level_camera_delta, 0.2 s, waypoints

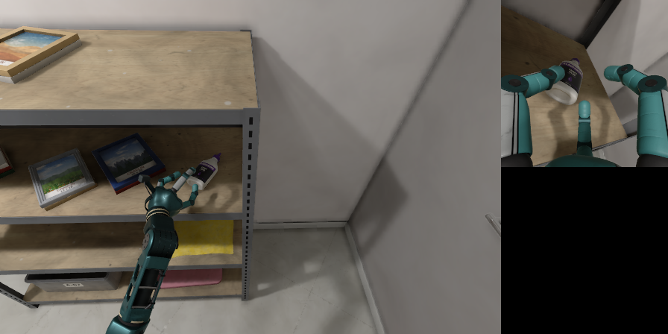R -179 629 539, 38 14 92, 93 -7 -37, 59, tips 0 -38 153, 33 19 153, -32 19 153. Camera 730, 2 73 69, 100 -3 0

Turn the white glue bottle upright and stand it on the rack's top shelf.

R500500520487511521551t500473500i524513500m476514500
